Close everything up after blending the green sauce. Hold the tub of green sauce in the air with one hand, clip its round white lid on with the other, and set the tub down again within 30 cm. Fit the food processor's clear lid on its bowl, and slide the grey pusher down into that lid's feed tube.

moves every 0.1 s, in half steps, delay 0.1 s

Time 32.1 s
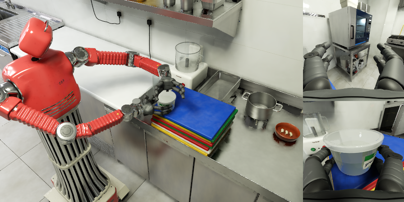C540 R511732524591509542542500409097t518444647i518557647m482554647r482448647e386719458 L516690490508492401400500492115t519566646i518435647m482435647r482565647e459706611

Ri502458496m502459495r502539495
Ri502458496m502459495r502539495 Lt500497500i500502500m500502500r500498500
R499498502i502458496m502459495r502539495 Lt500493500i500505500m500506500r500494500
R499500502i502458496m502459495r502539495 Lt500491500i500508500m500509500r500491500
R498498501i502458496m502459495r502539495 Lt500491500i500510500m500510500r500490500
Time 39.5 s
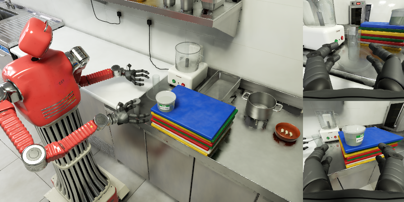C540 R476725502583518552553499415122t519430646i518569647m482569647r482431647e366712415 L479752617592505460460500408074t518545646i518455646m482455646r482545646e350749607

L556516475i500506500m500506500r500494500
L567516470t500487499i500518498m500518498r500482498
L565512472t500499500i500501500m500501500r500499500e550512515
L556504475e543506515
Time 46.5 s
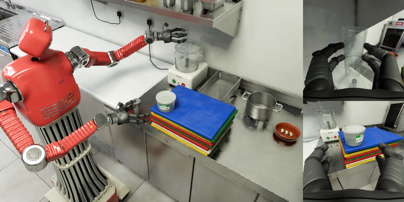C540 R476725501583518552553499415122t519430646i518569647m482569647r482431647e366712415 L548681638600502506506502400046t518532646i518470646m482469646r482531646e419721639

L501514504
hold
hold
hold
L501504504
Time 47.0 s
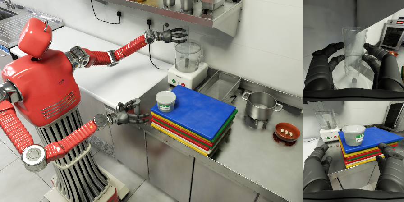C540 R475725501583518552553499415122t519430646i518569647m482569647r482431647e366712415 L549681638600503506506502400046t518532646i518470646m482469646r482531646e419721639

L501496502
L502492501
L500490500
L498494499
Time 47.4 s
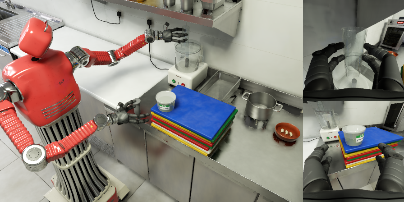C540 R476725502583518552553499415122t519430646i518569647m482569647r482431647e366712415 L549681638600505506506501400046t518531646i518470646m482469646r482531646e420720640

L498500501498500499500
L498508501
L498510499
L498508499
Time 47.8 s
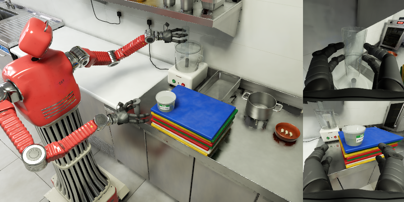C540 R476725502583518552553499415122t519430646i518569647m482569647r482431647e366711415 L549682638600505506506500400046t518531646i518470646m482469646r482531646e420721639

L500504500
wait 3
L500498500500500500500
hold
hold
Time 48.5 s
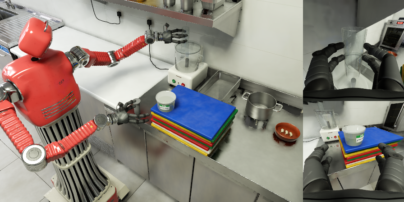C540 R476725502583518552553499415122t519430646i518569647m482569647r482431647e366712415 L549682638600504506506500400046t518531646i518470646m482469646r482531646e420721639

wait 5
Lt500482495i500526492m500526492r500474492
Lt500495499i500508499m500508499r500492499
Lt500501500i500500501m500500501r500500501
Li500499500m500499500r500501500
hold
Lt500500499i500500499m500500499r500500499
Lt500503500i500498500m500498500r500502500
Lt500507500i500493500m500493500r500507500
Li500493500m500493500
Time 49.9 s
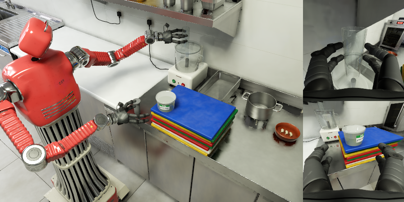C540 R476725502583518552553499415122t519430646i518569647m482569647r482431647e366712415 L549682638600504506506500400052t519534646i518466646m482466646r482534646e420721639

Lt500503500i500495500m500495500
Li500498500m500498500
hold
L492498500
L465500500
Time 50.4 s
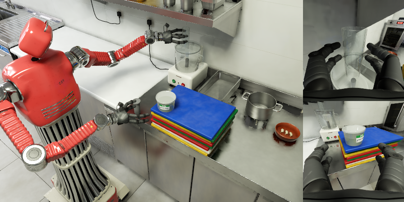C540 R476725502583518552553499415122t519430646i518569647m482569647r482431647e366712415 L549682638600504506506500400064t519540646i518460646m482460646r482540646e420721639

L435504499
L413508499502504501500
L401512495501510502500
L395520495499516502500
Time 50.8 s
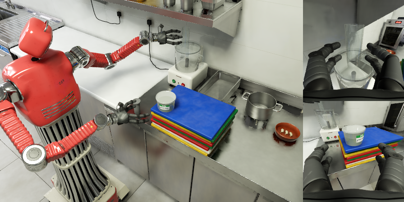C540 R476725502583518552553499415122t519430646i518569647m482569647r482431647e366712415 L538684637600504505505500400064t519540646i518460646m482460646r482540646e411727639

L397528494499520502500
L400534491500524500500
L405542482500528500500
L414550474499530502500e390482504
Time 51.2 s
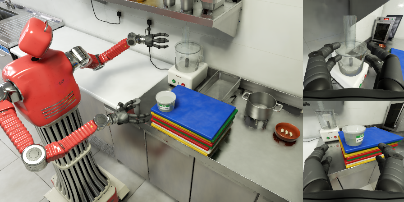C540 R476725502583518552553499415122t519430646i518569647m482569647r482431647e366711415 L516690635600506492492501400064t519540646i518460646m482460646r482540646e387729642

L423558464499532502500e417516477
L432562454499534502500e444542456
L441564447500536500500
L441568445500536500500
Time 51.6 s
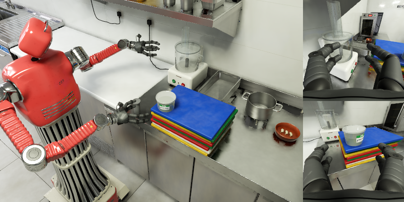C540 R475725502583518552553499415122t519430646i518569647m482569647r482431647e366712415 L499702628595507471471500404064t519540646i518460646m482460646r482540646e369731638

L443568447500534500500
L443568445499534502500
L445566446499534502500
L443570445499536502500
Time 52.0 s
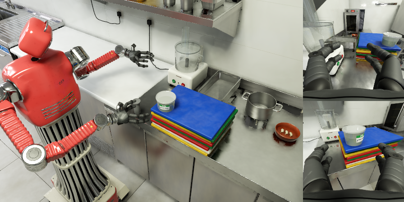C540 R476725502583518552553499415122t519430646i518569647m482569647r482431647e366712415 L487717615585507449448501414064t519540646i518460646m482460646r482540646e362740627

L443570445499536502500
L443568445501534502500
L444568443502534501500
L449568441502532501500
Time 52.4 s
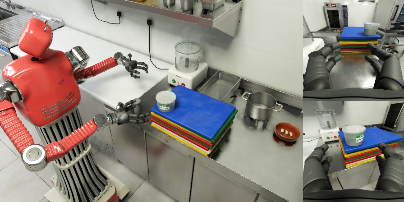C540 R476725502583518552553499415122t519430646i518569647m482569647r482431647e366711415 L474732603570509429429500429064t519540646i518460646m482460646r482540646e357744620

L453568440501530502500
L458568439501528502500
L462562438501526502500
L471556445501522502500e505520468
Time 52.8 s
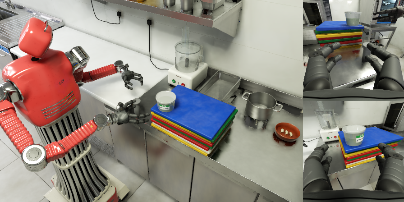C540 R476725502583518552553499415122t519430646i518569647m482569647r482431647e366711415 L464746590553509416416500446064t519540646i518460646m482460646r482540646e354747614

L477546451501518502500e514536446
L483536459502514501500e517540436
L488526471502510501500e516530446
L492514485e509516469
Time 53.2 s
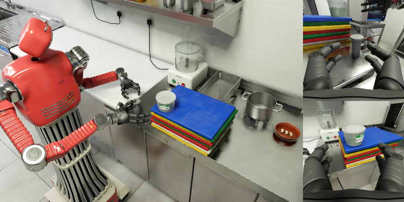C540 R476725502583518552553499415122t519430646i518569647m482569647r482431647e366712415 L458757579542510410409500458064t519540646i518460646m482460646r482540646e356753604

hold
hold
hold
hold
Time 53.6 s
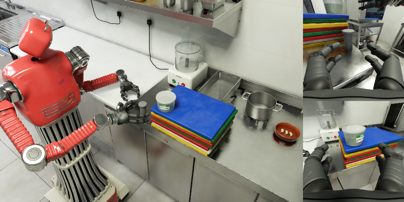C540 R476725502583518552553499415122t519430646i518569647m482569647r482431647e366712415 L457759577540511409408500460064t519540646i518460646m482460646r482540646e358755600

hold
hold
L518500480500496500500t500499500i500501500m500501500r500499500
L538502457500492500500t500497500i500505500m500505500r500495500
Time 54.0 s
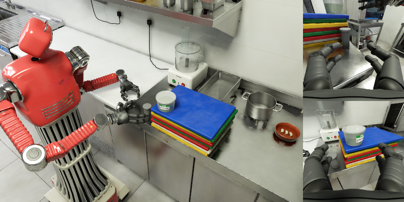C540 R476725502583518552553499415122t519430646i518569647m482569647r482431647e366712415 L457759577540511409408500460064t519540646i518460646m482460646r482540646e358755600

L555502437500488500500t500499500i500501500m500501500r500499500
L561504429500484500500
L562504425501486498500
L555506429500490500500
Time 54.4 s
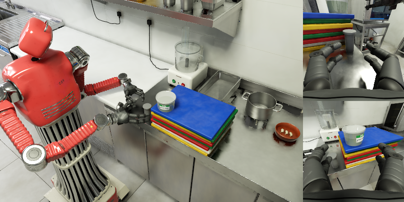C540 R476725502583518552553499415122t519430646i518569647m482569647r482431647e366712415 L468760565547511412412500453060t519538646i518462646m482462646r482538646e362759593

L547506433500492500500e531518453
L538504443
L529502452
L521502467
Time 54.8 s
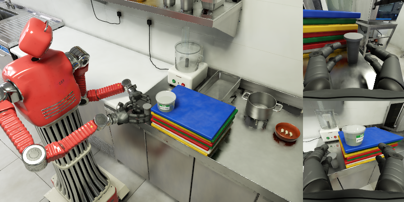C540 R476725501583518552553499415122t519430646i518569647m482569647r482431647e366712415 L479762551552511415414500448061t519539646i518461646m482461646r482539646e368763584

L512502483
hold
hold
hold
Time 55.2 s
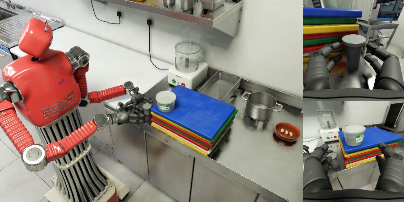C540 R476725502583518552553499415122t519430646i518569647m482569647r482431647e366712415 L482762546552511415415500448061t519539646i518461646m482461646r482539646e371763582

hold
L501496498
L501498496
L501498496
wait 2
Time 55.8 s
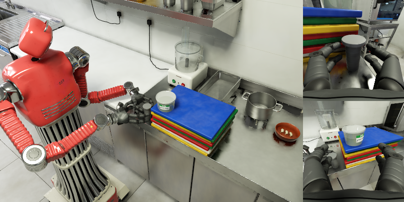C540 R476725501583518552553499415122t519430646i518569647m482569647r482431647e366712415 L482762546552511415415500448061t519539646i518461646m482461646r482539646e371763582

hold
Lt500490501i500506501
Li500504502
Lt500490500i500504501
Lt500494499i500504501
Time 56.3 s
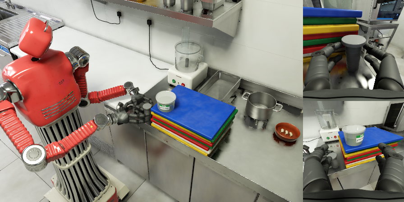C540 R476725502583518552553499415122t519430646i518569647m482569647r482431647e366712415 L482762546552511415415500448049t519530647i518465648m482461646r482539646e371763582

Lt500496500i500504501
Li500504501
Li500505500
Lt500499500i500506500
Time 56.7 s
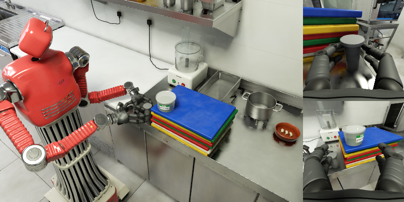C540 R476725502583518552553499415122t519430646i518569647m482569647r482431647e366712415 L482762546552511415415500448040t519525647i518469649m482461646r482539646e371763582

Lt500498499
Lt500497499
Lt500496499i500504500
Lt500495499
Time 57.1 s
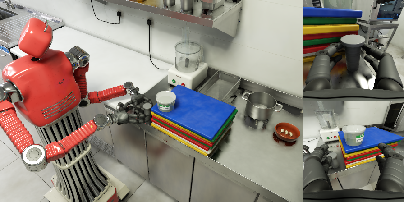C540 R476725502583518552553499415122t519430646i518569647m482569647r482431647e366712415 L482762546552511415415500448039t519525647i518470649m482461646r482539646e371763582

L498494501t500494499
L493476508
L490456520
L490438534498496499500
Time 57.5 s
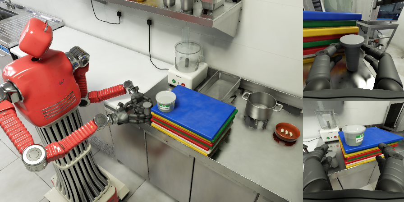C540 R476725501583518552553499415122t519430646i518569647m482569647r482431647e366712415 L481759547552511415415500448038t519523647i518469650m482461646r482539646e371763582

L492424548499494498500e497494522
L500422563499490498500e503494526
L508424571497486497500e508496530
L512428577497482495500e512496531
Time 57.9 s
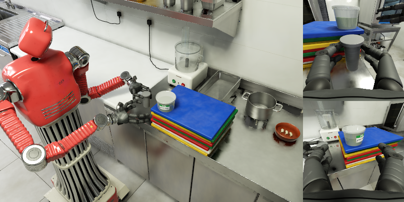C540 R476725501583518552553499415122t519430646i518569647m482569647r482431647e366711416 L481745558557510418418500443038t519523647i518469650m482461646r482539646e370762588

L516426580497482495500e515494534
L514428577497482497500e517492534
L514428577497482497500
L514428577497482495500
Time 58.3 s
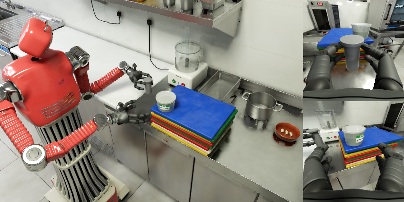C540 R476725502583518552553499415122t519430646i518569647m482569647r482431647e366711415 L484729575567507426426501433038t519523647i518469650m482461646r482539646e373761595

L514430577497482495500
L516428580497480495500
L516428578497480497500
L515428576497482497500
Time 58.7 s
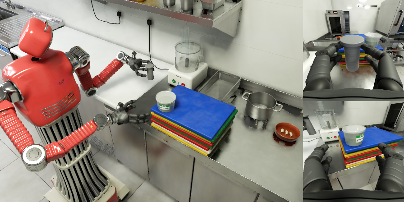C540 R476725502583518552553499415122t519430646i518569647m482569647r482431647e366712415 L488714592577504436436502423038t519523647i518469650m482461646r482539646e378758604

L514430577497482495500
L514430577497482495500
L515430576497482495500
L514428577497482497500
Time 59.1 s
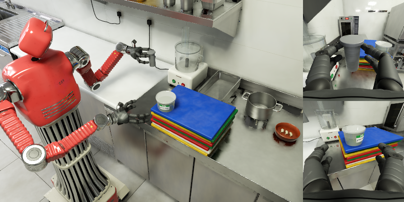C540 R476725502583518552553499415122t519430646i518569647m482569647r482431647e366712415 L491700608584501446446502416038t519523647i518469650m482461646r482539646e384754614

L514428577497480497500e534474540
L514428577497480495500
L516428578497480495500
L516428578497482495500
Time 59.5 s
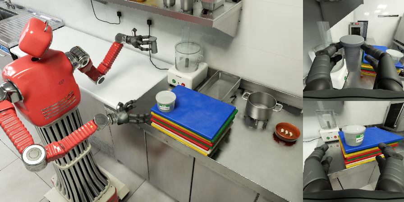C540 R476725502583518552553499415122t519430646i518569647m482569647r482431647e366712415 L494685625591497458458502409038t519523647i518469650m482461646r482539646e391748623

L517428576497482495500
L525428568497480491500
L537426557496482486500
L550428540494484479500
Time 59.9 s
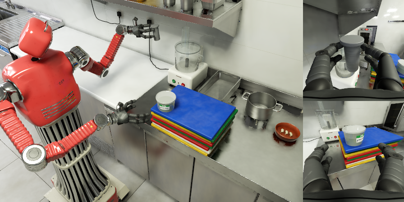C540 R476725502583518552553499415122t519430646i518569647m482569647r482431647e366712415 L499670641595492470470501405038t518523647i518469650m482461646r482539646e398739632

L560438522492486472500
L557454505492488472500
L550464492493492475500
L539474489496494480500
